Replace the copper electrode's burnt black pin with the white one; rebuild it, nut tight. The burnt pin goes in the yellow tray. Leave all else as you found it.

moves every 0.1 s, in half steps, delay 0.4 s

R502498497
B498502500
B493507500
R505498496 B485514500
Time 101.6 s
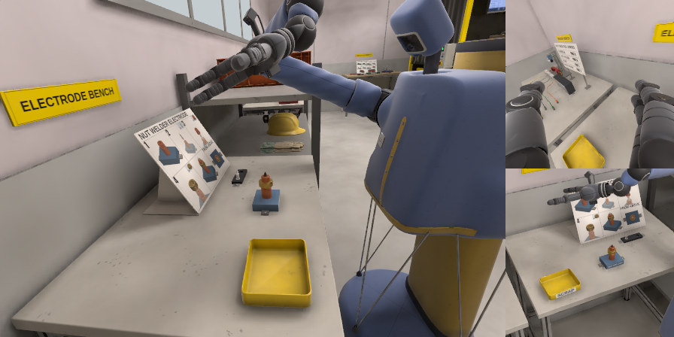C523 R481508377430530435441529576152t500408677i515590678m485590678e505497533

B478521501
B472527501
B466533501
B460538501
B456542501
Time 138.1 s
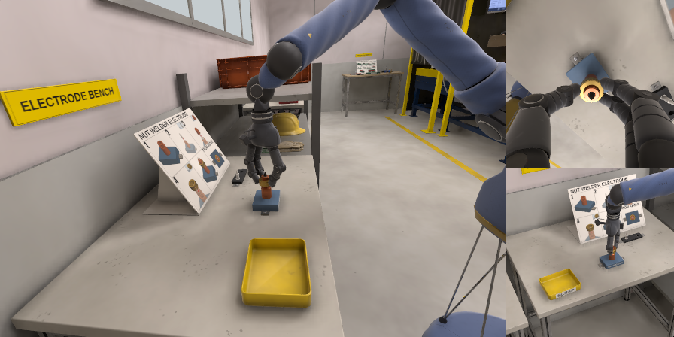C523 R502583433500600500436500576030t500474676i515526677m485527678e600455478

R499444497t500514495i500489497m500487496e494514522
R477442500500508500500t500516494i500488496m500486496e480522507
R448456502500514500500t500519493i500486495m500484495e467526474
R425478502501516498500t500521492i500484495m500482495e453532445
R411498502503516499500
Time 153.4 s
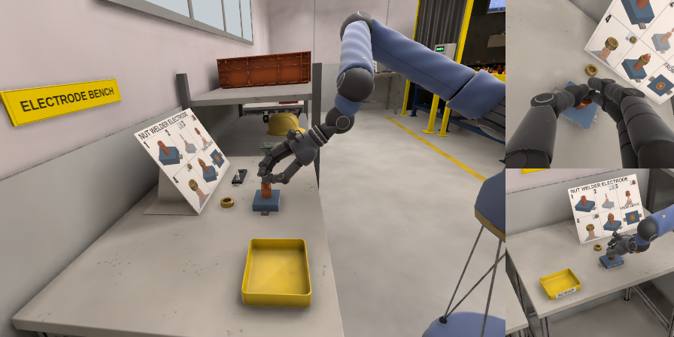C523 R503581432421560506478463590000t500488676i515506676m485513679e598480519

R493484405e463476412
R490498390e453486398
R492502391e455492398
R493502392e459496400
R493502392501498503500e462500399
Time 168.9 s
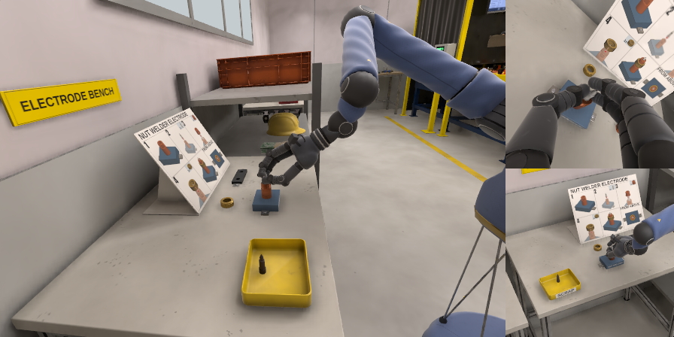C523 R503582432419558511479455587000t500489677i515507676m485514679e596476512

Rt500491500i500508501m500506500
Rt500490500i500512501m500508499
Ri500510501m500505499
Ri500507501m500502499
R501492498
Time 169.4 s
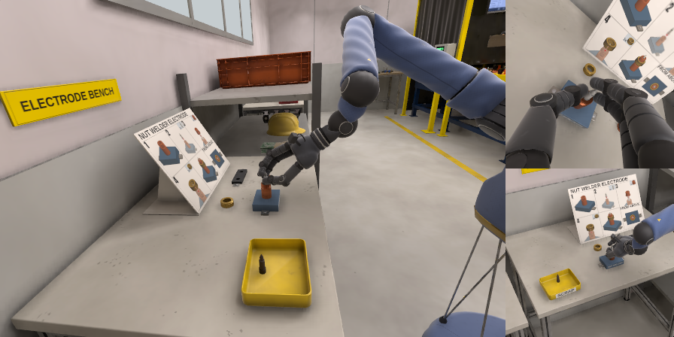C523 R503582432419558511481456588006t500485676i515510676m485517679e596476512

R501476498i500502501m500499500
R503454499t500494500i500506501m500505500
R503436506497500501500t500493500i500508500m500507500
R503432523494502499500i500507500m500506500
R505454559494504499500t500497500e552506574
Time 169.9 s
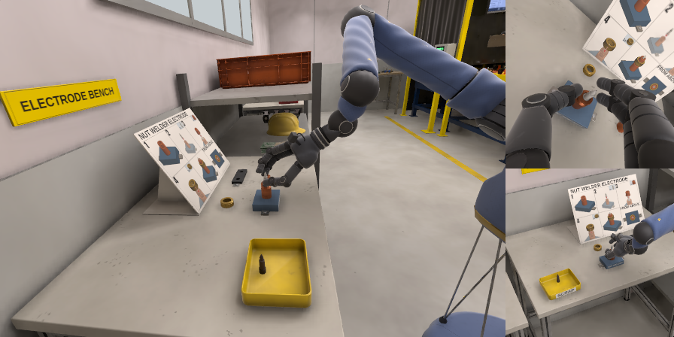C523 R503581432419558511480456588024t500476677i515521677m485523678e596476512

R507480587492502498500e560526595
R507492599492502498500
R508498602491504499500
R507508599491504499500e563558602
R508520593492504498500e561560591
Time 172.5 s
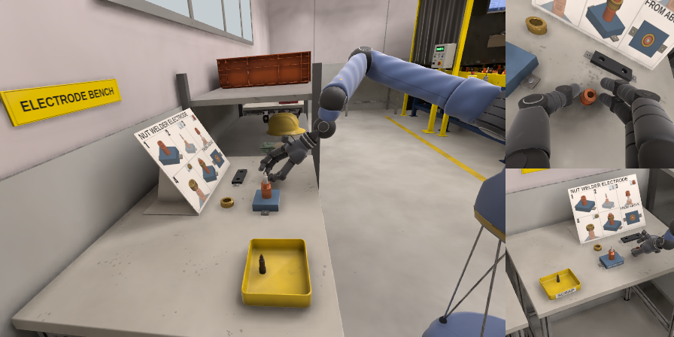C523 R505599473422563506486474596034t500472676i515528678m485528678e620508559

Rt500512500i500488500m500489500
Rt500501500i500499500m500499500
Rt500504499i500497499m500497499
Rt500504497i500498498m500497498
Rt500509497i500493498m500492498
hold
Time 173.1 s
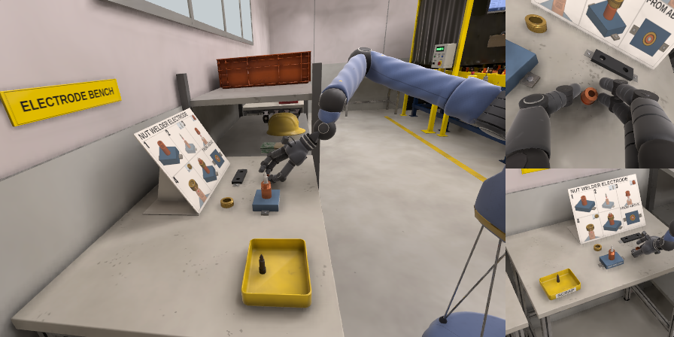C523 R505600473422563506486474596026t500475676i515524678m485524678e620509559

Rt500505499
hold
hold
R501478498
R501456498
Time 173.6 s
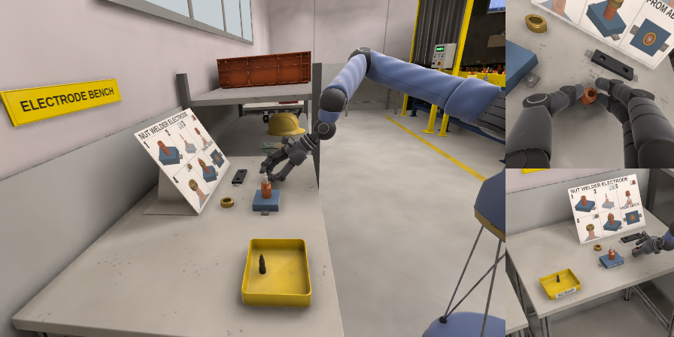C523 R505600473422563506486474596017t500480675i515517676m485522677e620509559

R504430498
R503412495e523466500
R501404487500500500500e518456489
R499404474e507452481
R498416452e488448465
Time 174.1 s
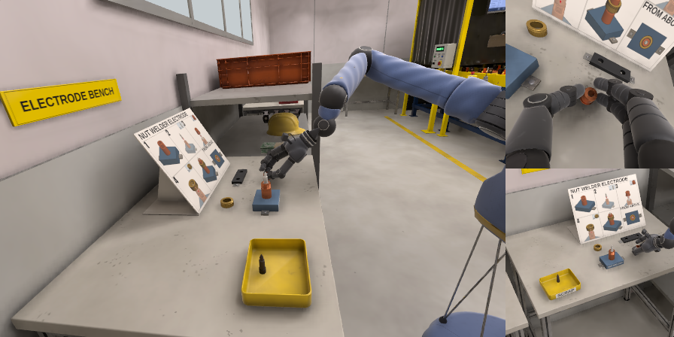C523 R505596473422563506486474596016t500480675i515516676m485521678e621507560

R495434432e469446450
R494456415e454452436
R494474404e444456428
R496488400e440464424
R496494400500500500500e441470422
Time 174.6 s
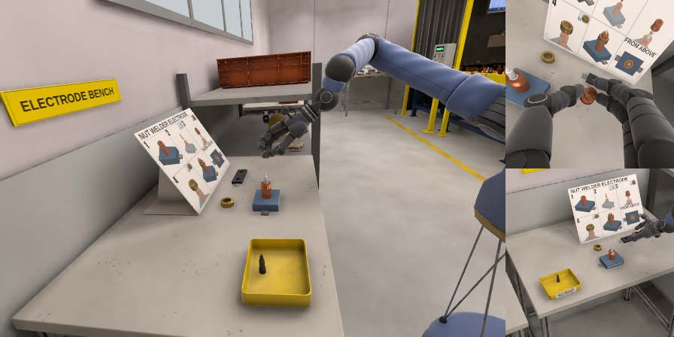C523 R505572468422563505486475596016t500480675i515516676m485521678e623494555

R496502407e447476425
R497506422e454484436
R499514453e469500466
R501520482e483512493
R502514497
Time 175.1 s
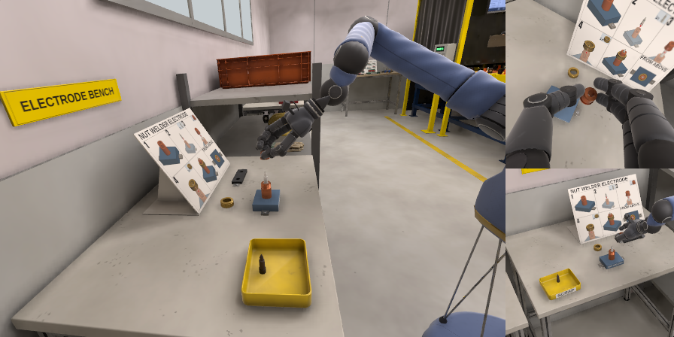C523 R503566443423563506486474596016t500480675i515516676m485521678e609481533

hold
hold
hold
hold
hold
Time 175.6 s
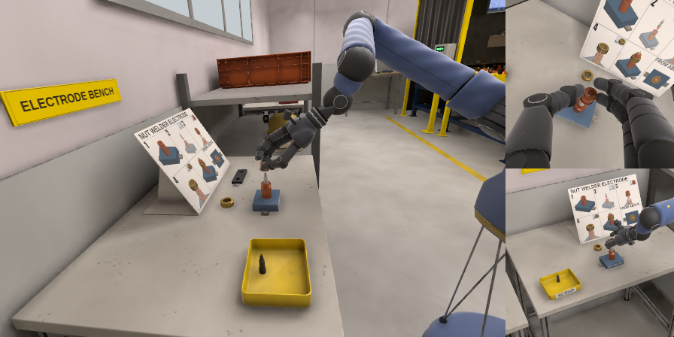C523 R502571432422563506486474596016t500480675i515516676m485521678e601479523

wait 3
R504500498503500499500
R504504498505500499500
R502508497504500500500
R502508497
R501508498
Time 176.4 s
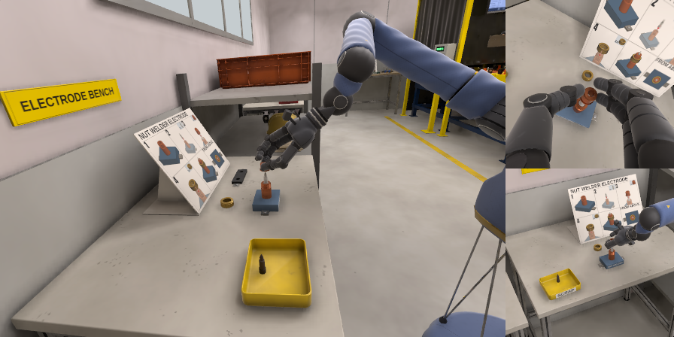C523 R502571432423563506486474596016t500480675i515516676m485521678e601479523

R501506498
R502506497
R502506497
R504508498
R504508498
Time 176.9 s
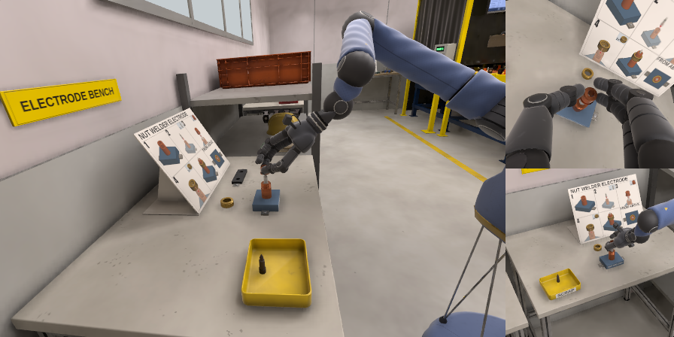C523 R502574432423563507486472595016t500480675i515516676m485521678e600479521

R501506498
R501506498
R502508497
R502508497
R502506497
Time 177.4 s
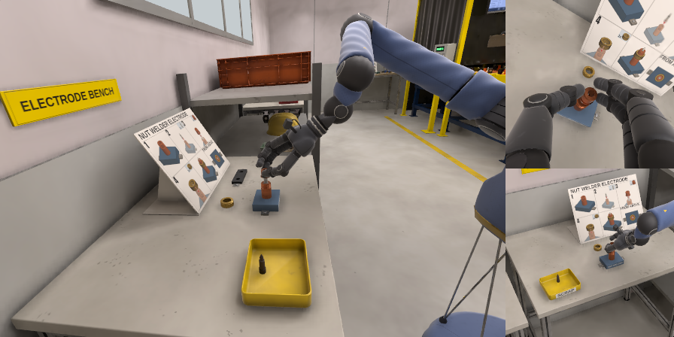C523 R503576432423563507486472595016t500480675i515516676m485521678e598481521

R503506499
R503506499
R501506498
R502508497t500504499m500492498
R502506497
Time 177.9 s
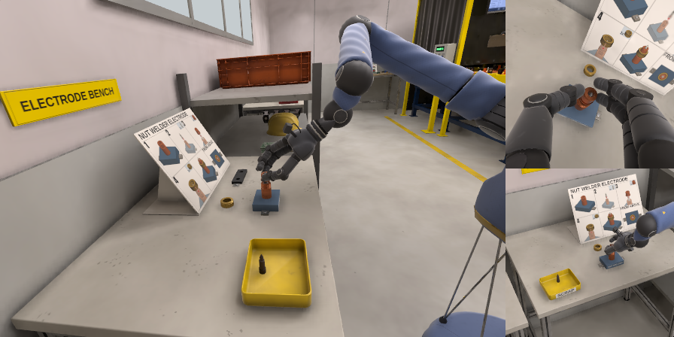C523 R502579432423563507486472595016t500480675i515516676m485521678e597482520

R504502498
R503500499
hold
R501500498
R501498498
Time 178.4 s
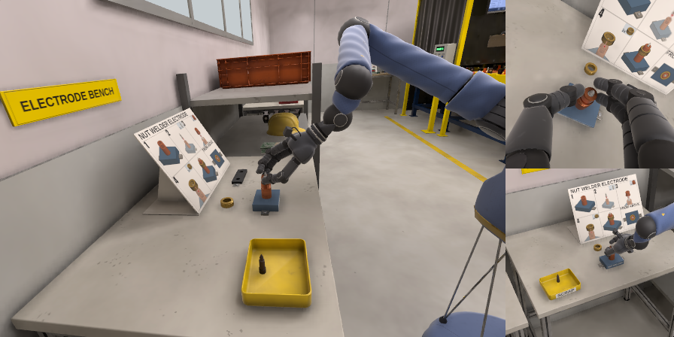C523 R502581432423563507486472595016t500480676i515516676m485521678e596484520

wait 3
R501498498497502501500m500494498
R501498498496504500500t500502499m500497499
Rt500499500m500501500
Rt500498500i500502500m500502500
Rt500497500i500504500m500503500
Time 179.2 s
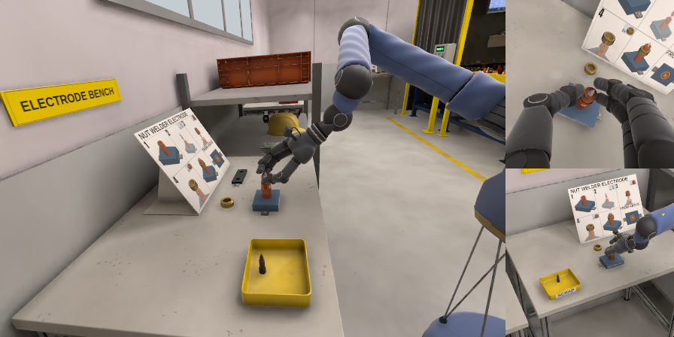C523 R502581432423563507486472595016t500480676i515516676m485521678e596484520

Rt500496500i500505500m500504500
Rt500495500i500507501m500504500
Rt500495500i500507501
R504492498t500497501i500506502m500502500
R504472498
R501452498498500499500t500494501i500508501m500506500
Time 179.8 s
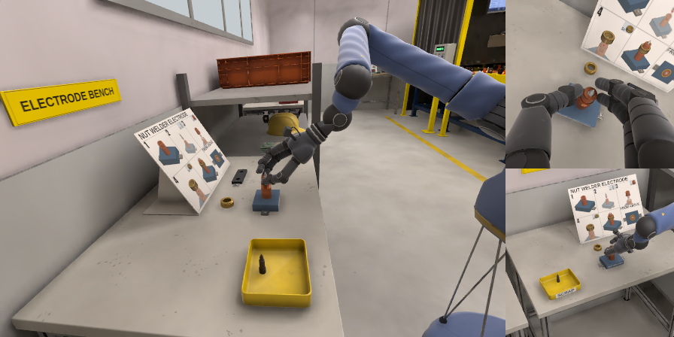C523 R502582432423563507488474596023t500476676i515519676m485524678e596484521

R494436499496502491500t500489500i500511500m500510500
R483436502493506480500i500510500
R459458504489508471500m500506500e500492493
R435480504487510467500t500498500e480506479
R423492506486512464500e465516465
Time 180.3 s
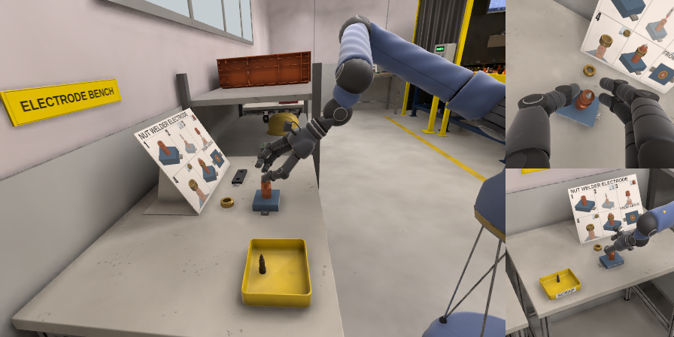C523 R502576432423563507488475596035t500471677i515527678m485528678e598482522

R423500506487512462500
R430506505489512463500e451510437
R438514503490514466500e454496420
R448522502492514465500e449508413
R455534502492514465500e444516405
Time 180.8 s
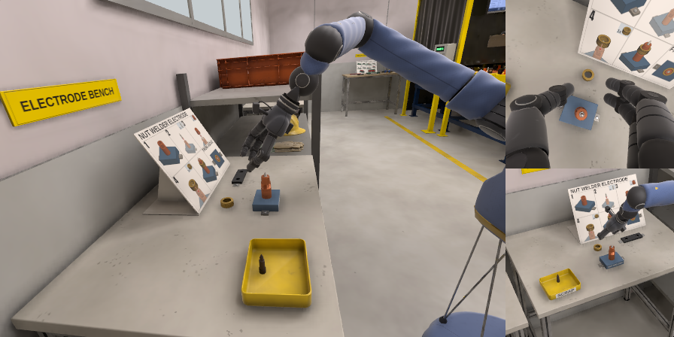C523 R489568433444582505490487599054t500461677i515537678m485537678e596480517

R464548502492514465500e443524400
R474556501494514466500e441538399
R487556499497512470500e449540408
R495548497499508478500e461534424
R500536496502506489500e477528459
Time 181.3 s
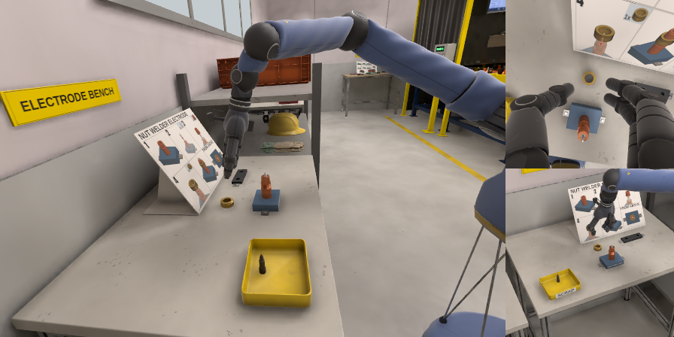C523 R473574435476597502501498600054t500461677i515537678m485537678e583482495

R504528498501502498500e485522489
R503512499
hold
hold
hold
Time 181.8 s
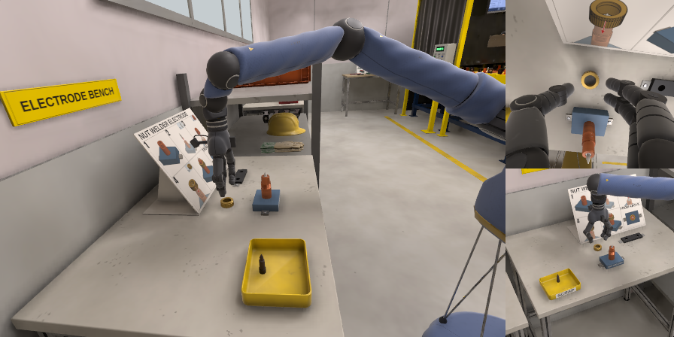C523 R469588435500600500511500599054t500461677i515537678m485537678e573489475

hold
hold
hold
hold
R503498499
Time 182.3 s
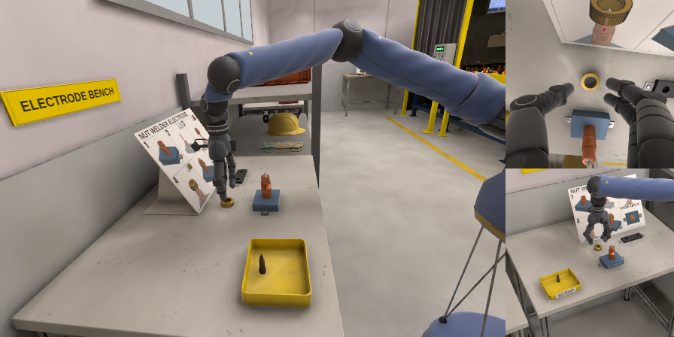C523 R469590435500600500511500599054t500461677i515537678m485537678e573490475

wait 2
R503500499t500501500i500499500m500499500
R503512499t500502500
R501526498501500498500t500506499i500495499m500495499
R501536498t500502500i500499500m500499500
R502540497t500507498i500495499m500495499
R503530499t500499501i500500501m500500501
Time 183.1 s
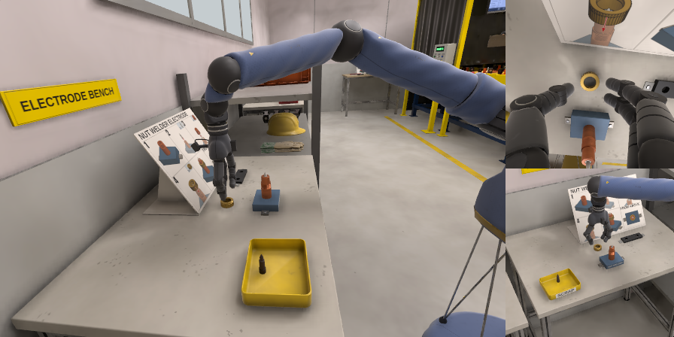C523 R469590435500600500511500599054t500461677i515537678m485537678e573490476

R503518499
R504508498t500497501
hold
R501502498i500501500
Rt500505500i500496500m500496500
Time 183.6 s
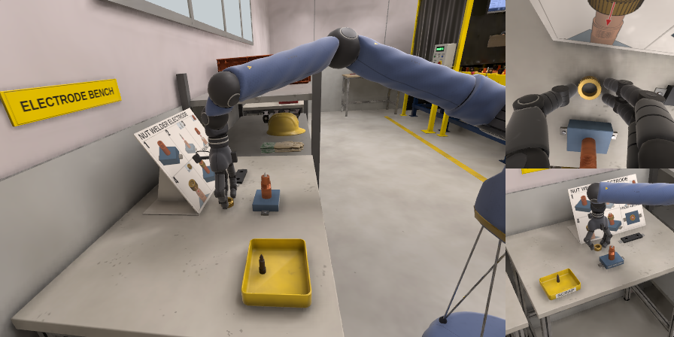C523 R469600436501600500511500599044t500467676i515533677m485533677e571495477

Rt500512500i500489500m500488500
Rt500504499i500497499m500497499
Rt500506498i500495499m500494499
Rt500509496i500493497m500494497
Rt500510497m500493498
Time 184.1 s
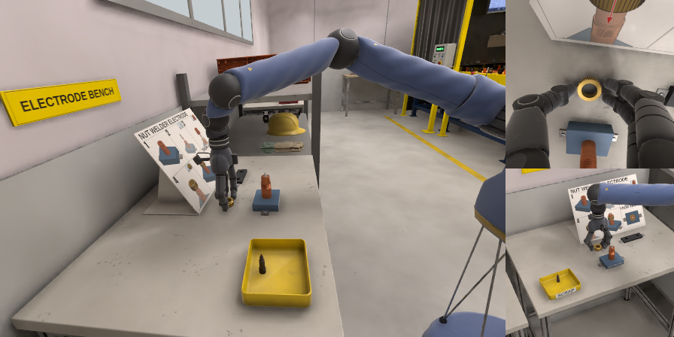C523 R469600436501600500511500599047t500465677i515534678m485534678e570495477

Rt500511497i500490498m500491498
hold
hold
Rm500491498
Rt500511497i500490498
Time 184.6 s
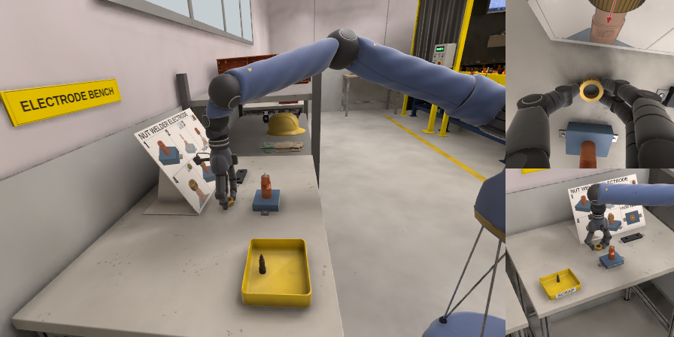C523 R469601436500600500511500599032t500473675i515527677m485527677e570496477

R502496497
R502478497500496500500
R501452498500492500500
R503420499500482500500
R506398497500472500500
R516392496500466500500
R531398495500462500500
R561422494500460500500
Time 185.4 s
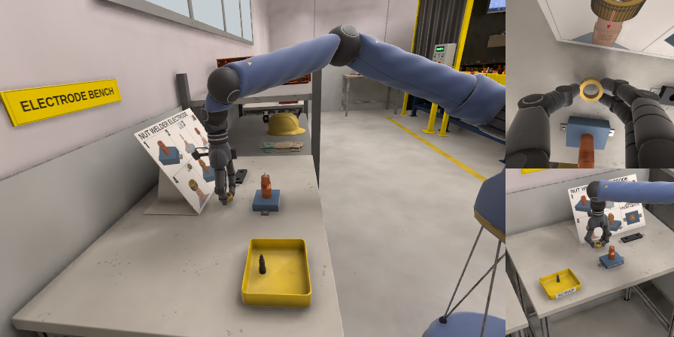C523 R469594436501600500506500600031t500473676i515527677m485526677e571493476

R587446493500460500500
R601470494500462500500
R603490490501466498500
R587512490499470497500
R565528492499474497500
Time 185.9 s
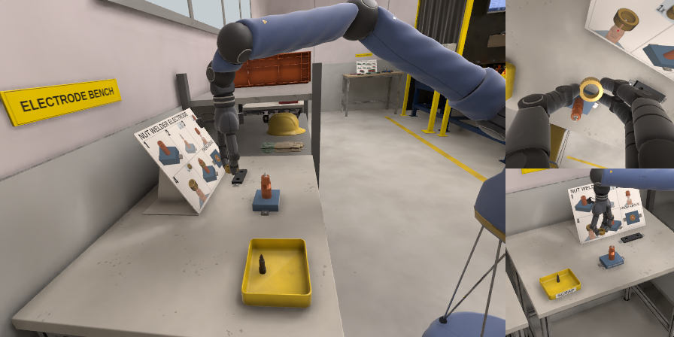C523 R479570435500600500471500596031t500473676i515527677m485526677e582475474

R535532495499484497500
R511528497
R502516497
R502502497500500500500
hold
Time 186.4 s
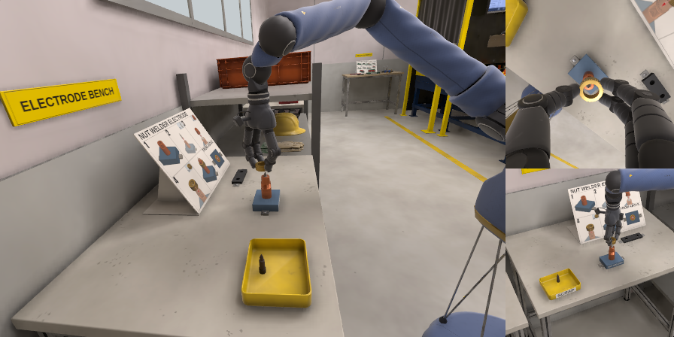C523 R501572433500600500445500583031t500473676i515527677m485526677e594466491

hold
hold
hold
hold
hold
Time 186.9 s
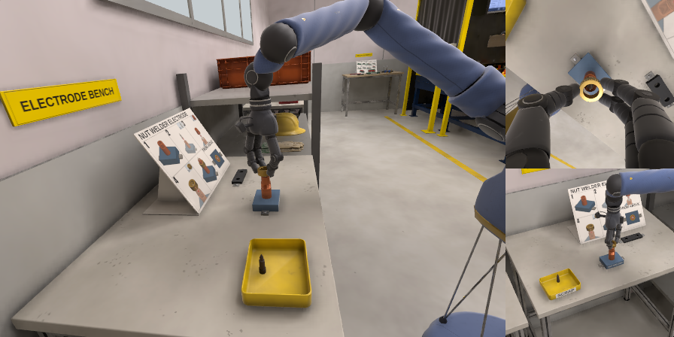C523 R502575433500600500444500583031t500473676i515527677m485526677e593467493

R504498498
R504502498
R504506498
R504508498
R503506499
R501506498
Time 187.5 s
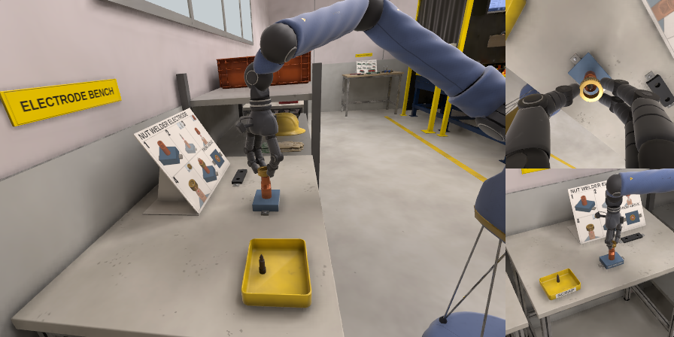C523 R502575433500600500444500583031t500473676i515527677m485526677e593467493

R502508497
R504508498
R503506499
R501506498
R501506498
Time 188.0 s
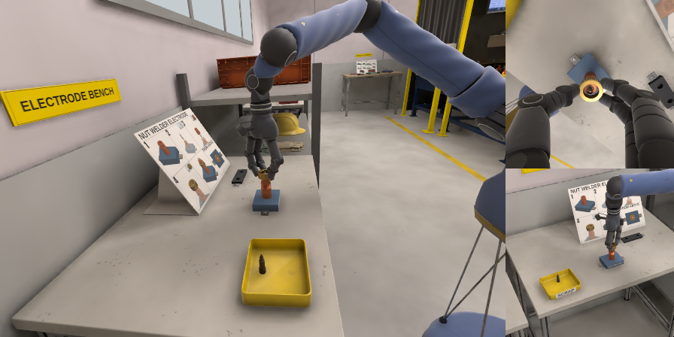C523 R502578433500600500444500583031t500473676i515527677m485526677e592469494

R502506497
R504506498
R503506499
R501506498
R501506498
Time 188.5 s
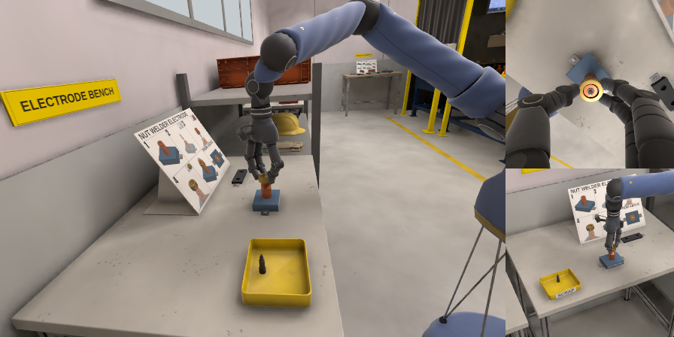C523 R502581433501600500444500583031t500473676i515527677m485526677e592470494

R501506498
R503506499
R501504498
R501496498
hold
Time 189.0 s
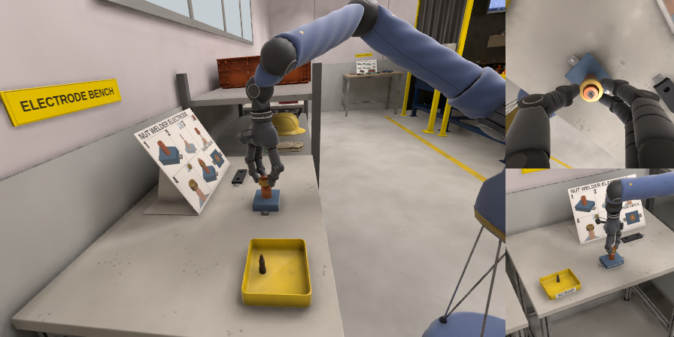C523 R502584433501600500444500583031t500472676i515526677m485526677e591471495

R501498498
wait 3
R501498498500504500500t500514496i500489497m500490498
R501498498499512502500t500520493i500484495m500486496
R501496498499546502500t500521492m500485495e484532519
R501496498500582500500t500522492i500483494m500484495
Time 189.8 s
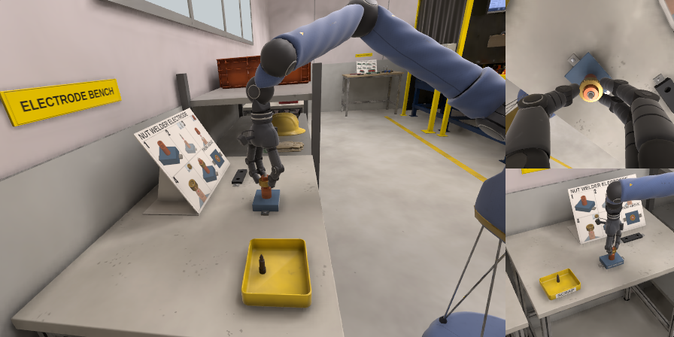C523 R502584433500600500444500583031t500472676i515526677m485526677e590472495

R500496500500596500500
R500496500500598500500
R500496500500598500500
R500496500501598498500
R500496500501600498500e485526505
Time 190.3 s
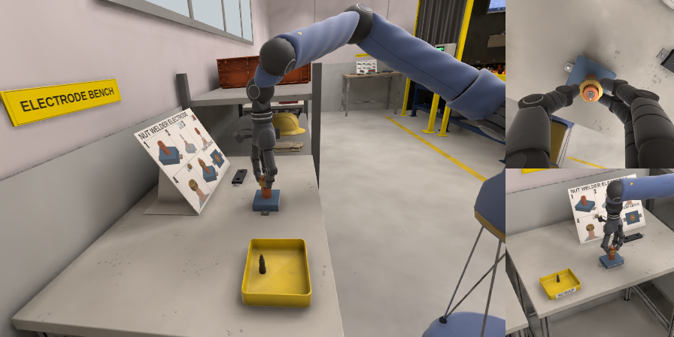C523 R502584433500600500484500599030t500473676i515525677m485525677e589477498

R500496500500600500500
R502496501500598500500
R502496501500596500500
R502496501502594501500e490516501
R502496501501590498500e496504495
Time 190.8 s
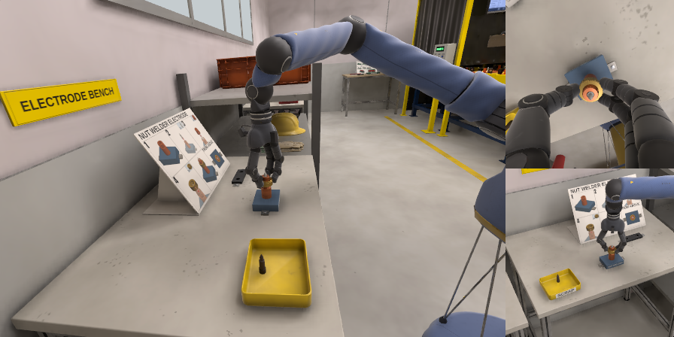C523 R501584433500600500571500571030t500473676i515525677m485525677e585484502

R503496499501588498500e499498495
R503496499500588500500e501492494
R503496499500590500500
R503496499500592500500e492514502
R503496499500590500500e499496495
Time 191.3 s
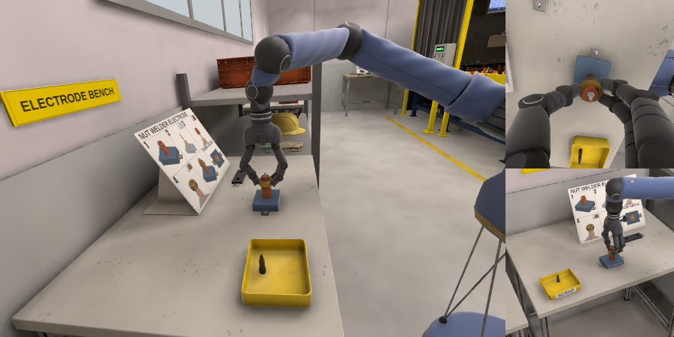C523 R501584433500600500599500489030t500473676i515525677m485525677e583489504

R503496499501588498500e501492491
R503496499501586498500
R503496499500586500500e497504498
R504496498500588500500e502494497
R504496498500590500500
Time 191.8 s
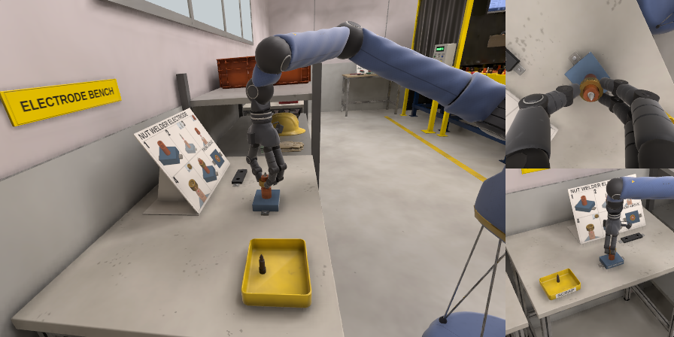C523 R501584434500600500556500417030t500473676i515526677m485526677e584488505

R502496497500592500500e492516502
R502496497500590500500e500496493
R502496497500588500500e500494493
R501496498500586500500
R501496498500586500500e493512500
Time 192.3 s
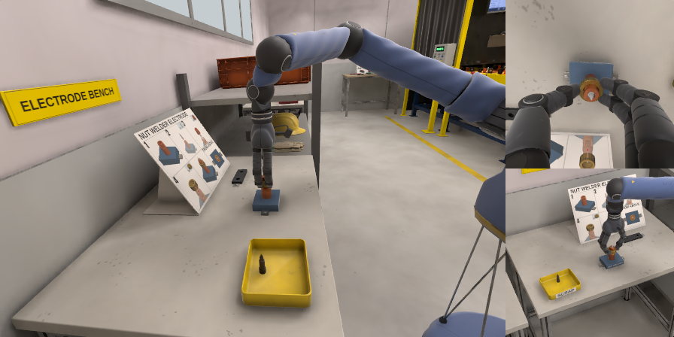C523 R502584434500600500474500403030t500473676i515526677m485526677e584488505

R501496498500586500500e500494493
R501496498500590500500e499498495
R501496498500592500500
R500496500500572500500
R500496500500534500500
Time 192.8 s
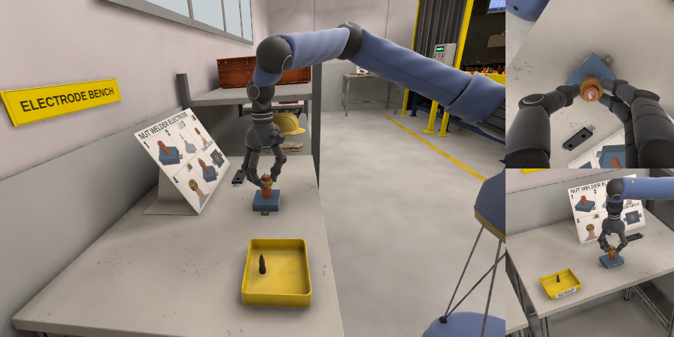C523 R502584434500600500411500455030t500473676i515526677m485526677e584489505

hold
hold
R501496498500500500500
hold
hold
